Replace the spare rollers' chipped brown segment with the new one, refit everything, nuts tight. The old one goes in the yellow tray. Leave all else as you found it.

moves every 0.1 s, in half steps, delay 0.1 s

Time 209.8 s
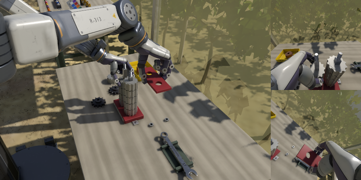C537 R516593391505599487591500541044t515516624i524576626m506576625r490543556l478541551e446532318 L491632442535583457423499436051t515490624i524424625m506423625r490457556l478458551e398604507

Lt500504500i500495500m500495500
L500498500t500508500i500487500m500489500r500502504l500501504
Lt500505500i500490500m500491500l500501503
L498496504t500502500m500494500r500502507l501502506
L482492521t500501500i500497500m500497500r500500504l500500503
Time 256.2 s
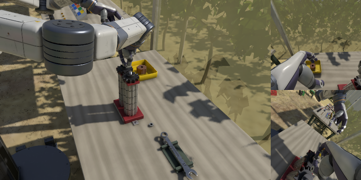C537 R491613442500600499468501595005t518533606i519560608m506545563r490543556l478542551e468548351 L478595492536582456422500437069t515495624i524411626m506411625r490460566l479461559e380584549

R500502498500578500500
R500502498500570500500e491456485
R498502498500564500500
R498502498500566500500e495492490
R498502498500568500500
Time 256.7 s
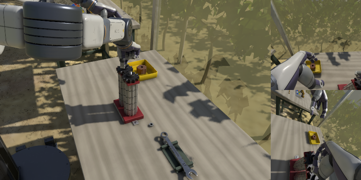C537 R491613442500600500530500595005t518533606i519560608m506545563r490543556l478542551e465537344 L478595493536582456422500437069t515495624i524411626m506411625r490460566l479461559e380584549

R498502498500572500500
R498502498498578500500
R498502498498592500500
R498502498500606500500t502506498i501491495e525520558
R498502500500616500500
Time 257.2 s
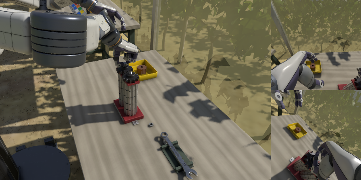C537 R491613441500600500584500555005t518533606i519560608m506545563r490543556l478542551e466541346 L478595493536582456422500437069t515495624i524411626m506411625r490460566l479461559e380584549

R498502500498620500500e534514601
R498502500498622500500
R498502502498624500500
R496502502498624502500e515514612
R496502502496616502500t500506498i501494497e510484605
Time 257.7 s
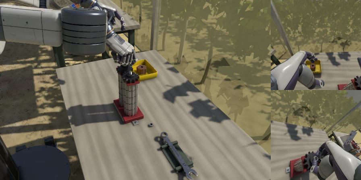C537 R491613441500600502585501448005t519532607i518560608m506545563r490543556l478542551e474547373 L478595492536582456422500437069t515495624i524411626m506411625r490460566l479461559e381584549

R498500502496578502500t500502499i500498499e504468573 Le500498500
R498500502498536502500t500499500i500501500
Rt501496501i500503500e499480518
R500502500498496502500t500494502i499505500e499478510
R502500500498454500500t499494500i499506500m500499505r500498504l501498502e499468482
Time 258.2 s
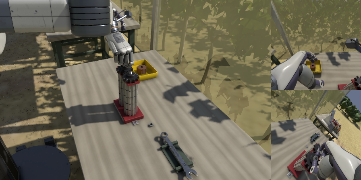C537 R490613441500600500563500422010t518529607i518563608m506545563r490543556l478542551e474541383 L478595492536582456422500437069t515495624i524411626m506411625r490460566l479461559e380584549

R502500500500408500500t499498499m500499506l500499503
R500498496500382500500i500501500m500500507r500498507l501498505
R500500496500376500500m500500506r500500504l500499503
R502500498500376500500t500501500m500500505r500500502
R504500500500376500500m500499504r500500502l500500502
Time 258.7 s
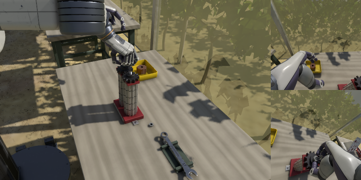C537 R491613441500600500600500492013t517527607i517567608m506544571r490541562l478540556e473536368 L478595492536582456422500437069t515495624i524411626m506411625r490460566l479461559e380583549

R504498502502382500500e468488403
R502498500502386500500m500500501r500500502
R502498500502402500500r500500502l500500502
R502498500502422500500e486476475
R502500502502436500500
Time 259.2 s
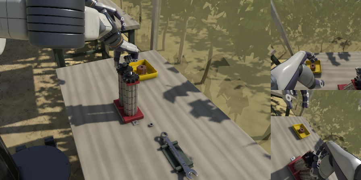C537 R491613441500600499561501579012t518527607i517567608m506544574r490541565l478540559e466532347 L478595492536582456422500437069t515495624i524411626m506411625r490460566l479461559e381584549

R502498502502440500500r500499501l501500501
R504498502500442500500e500498500
R504500502500444500500e501532490
R502500502500444500500e501556486
R500502500502444500500e503564492
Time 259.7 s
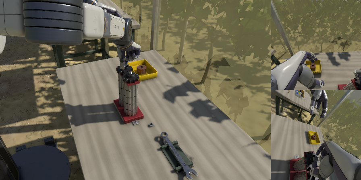C537 R492613442500600499516501599012t517527607i517567608m506544574r490540566l479539560e466535346 L478595493536582456422500437069t515495624i524411626m506411625r490460566l479461559e380584549

R500500500500436500500e506572500
R498500502500418500500e509580519
R498500502500402500500
R498500504502390500500
R498500504502382500500e529520595
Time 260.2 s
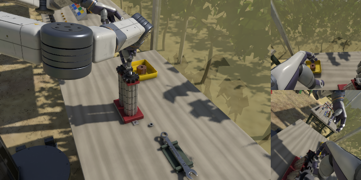C537 R491613442500600499456501590012t517527607i517567608m506544574r490540566l479539560e468549350 L478595492536582456422500437069t515495624i524411626m506411625r490460566l479461559e381584549

R498500504500378500500
R498500502498376500500t500505500i501494500
R496502502498376498500e515496616
R498500500498386498500i501494500
R500498500498424500500t500498499i501494499
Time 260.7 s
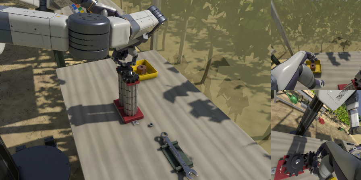C537 R490613443500600501400500499006t518531607i518561608m506544574r490540566l479539560e474552380 L478595493536582456422500437069t515495624i524411626m506411625r490460566l479461559e380584549

R500498498498466500500t500498499i500499499
R502500498498492498500t500501498i500497498m500500499r500500499l500500499
Rt501505498i501495497m500500497r500500497l500500497
Rt500507497i501493496
R502500500m500500497r500500497
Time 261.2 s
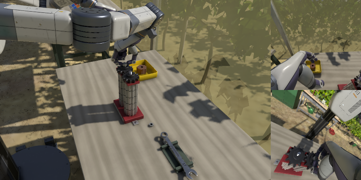C537 R490613443500600500401500484005t518532605i518560608m506544572r490540564l479540557e474552383 L478595492536582456422500437069t515495624i524411626m506411625r490460566l479461559e380584549

R502500498500508500500t500506498i501491496m500500497r500500497l501501498
R502500500500546500500m500500497r500500497l501501498e501498466
R502502500500590500500m500500497r500500497l501501498
R504502498500616500500m500500497r500500497l500500498e490500395
R504502498500622500500
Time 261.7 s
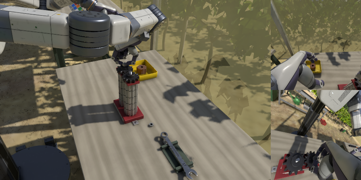C537 R491613443500600500403500524004t518532606i518560608m506544568r490540560l479541555e474551377 L478595493536582456422500437069t515495624i524411626m506411625r490460566l479461559e380584549

R502502498500622500500m500500497r500501497l500500498
R502502498500620500500e471488391
R502502496502612500500
R502502496500602500500m500501498r499501499l500501498e475458430
R500502498500590500500
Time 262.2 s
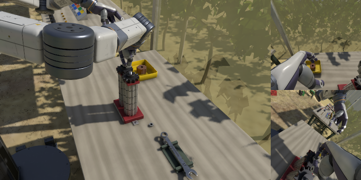C537 R491613442500600499476501597004t518532606i518560608m506544564r490541557l479541552e467547348 L478595493536582456422500437069t515495624i524411626m506411625r490460566l479461559e380584549

R500502498500578500500
R500502498502568500500r500502499
R500502498500566500500e495466492
R498502498500566500500
R498502498500566500500
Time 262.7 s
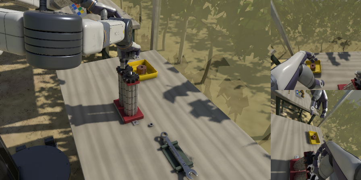C537 R492613442500600500531500595005t518532606i518560608m506545563r490543556l478542551e465540343 L478595493536582456422500437069t515495624i524411626m506411625r490460566l479461559e381584549

R498502498500568500500e504502506
R498502498500572500500
R498502500500586500500
R498502500500600500500e524518552
R498502500500612500500
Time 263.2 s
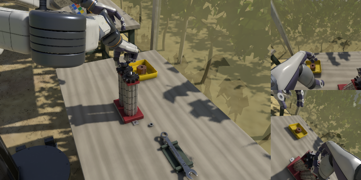C537 R491613441500600500587500550005t517533606i518560609m506545563r490543556l478542551e467541348 L478595492536582456422500437069t515495624i524411626m506411625r490460566l479461559e380584549

R498502500498620500500e534516597
R498502500498624500500
R498502502498624502500e523524610
R498502502498622502500e516518606
R496504502498620502500t501505498i502492496e512486607
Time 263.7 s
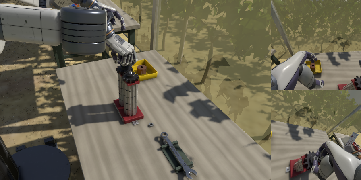C537 R491613441500600501592500461005t517532606i518560609m506545563r490543556l478542551e473546367 L478595493536582456422500437069t515495624i524411626m506411625r490460566l479461559e380584549

R498502502498586502500t501502499i501496498e506474579
R500502502498544502500t500499500i500501500e501474544 Le502500500
R500502502498514502500t500497501i499503500
R498502500498502502500t500494501i499505500e499480508
R500500498500462502500t500494500i499507499m500499504r500499504l500499503e499476486
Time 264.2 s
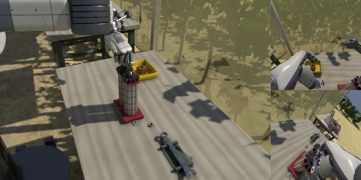C537 R490613441500600500562500422009t517530607i518563609m506545563r490543556l478542551e474541383 L478595493536582456422500437069t515495624i524411626m506411625r490460566l479461559e380584549

R502500500500414502500t500497499i499504499m500498507
R500500498500384500500t500500499i500502499m500499509r500498507l501498506
R500500496500378500500l500499504
R502500498500378500500m500501504r500500503l500500503
R504500500500378500500m500500502r500500502l500500502e473488389
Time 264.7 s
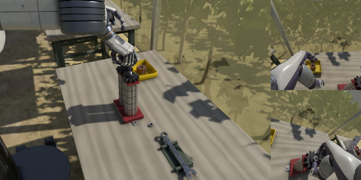C537 R491613441500600499600500498013t517527606i517567607m506543572r490541563l478540557e472536364 L478595492536582456422500437069t515495624i524411626m506411625r490460566l479461559e380583549

R502500502502380500500m500500502r500500502
R500498502502384500500e468486417
R500498500502400500500i500499500l500500501
R502498500502420500500r500499501e484474471
R502500502502436500500
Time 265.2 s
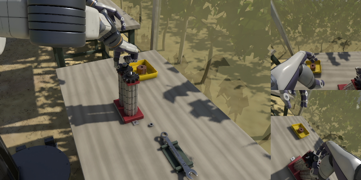C537 R491613441500600499567501574013t517527606i517567607m506543574r490541565l478540558e467533348 L478595492536582456422500437069t515495624i524411626m506411625r490460566l479461559e380584549

R504498502502440500500l501500501
R504498502500442500500
R504498502500444500500e502516498
R502500502500446500500e503552488
R500502500500446500500e501568484
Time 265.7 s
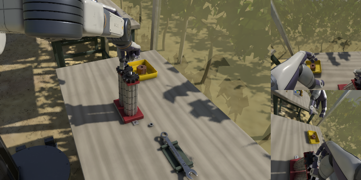C537 R491613442500600499524501597012t517527606i517566607m506543574r490540566l479540559e466529347 L478595493536582456422500437069t515495624i524411626m506411625r490460566l479461559e381584549

R500500500500442500500e503572492
R498500502500426500500e507580511 Le500498500
R498500502502410500500
R498502502502394500500
R500500504500384500500
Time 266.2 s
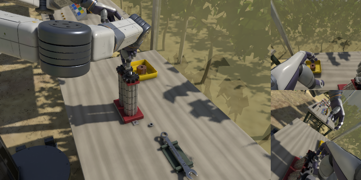C537 R491613442500600500463500593012t517527606i517566607m506543574r490540566l479540559e467547348 L478595492536582456422500437069t515495624i524411626m506411625r490460566l479461559e380584549

R498500504500380500500
R498500504500378500500t500501500i500499500e525508616
R496500500500376500500t501505500i501495500
R498500500498378498500e511488611
R498500500498406498500i500495500
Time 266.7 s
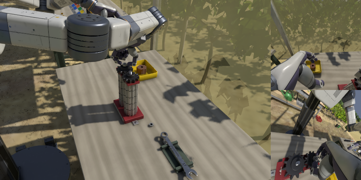C537 R490613443499600502401499516009t517529606i518564608m506543574r490540566l479540559e473552373 L478595493536582456422500437069t515495624i524411626m506411625r490460566l479461559e380584549

R500498500498450498500t500498500i500495500
Ri500495500
Rt500500499i500499499
Rt500504499i501497498m500500498r500501498l500500498
Rt500507497i501495496m500500497r500500497
